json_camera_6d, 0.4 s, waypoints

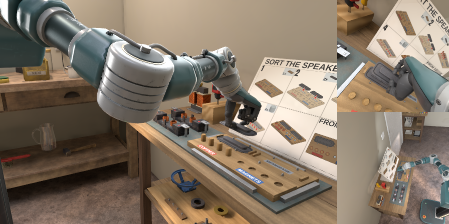R 208 49 752, 0 96 29, 88 -14 46, 7, tips 18 31 107, 18 61 108, 7 45 63, -10 43 56, -22 42 51. Base. Camera 334, 0 -96 -28
{"arm": {"position": [0.208, 0.049, 0.752], "rotation": [-0.481, -0.252, 0.840, 0.877, -0.137, 0.461], "gripper": 0.007, "thumb": [0.018, 0.031, 0.107], "index": [0.018, 0.061, 0.108], "middle": [0.007, 0.045, 0.063], "ring": [-0.010, 0.043, 0.056], "little": [-0.022, 0.042, 0.051]}, "base": [0.000, 0.000, 0.000]}

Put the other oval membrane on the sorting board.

{"arm": {"position": [0.264, 0.086, 0.657], "rotation": [-0.480, -0.251, 0.841, 0.877, -0.137, 0.460], "gripper": 0.000, "thumb": [0.019, 0.043, 0.101], "index": [0.021, 0.046, 0.100], "middle": [0.007, 0.044, 0.063], "ring": [-0.011, 0.043, 0.056], "little": [-0.022, 0.041, 0.051]}, "base": [0.000, 0.000, 0.000]}
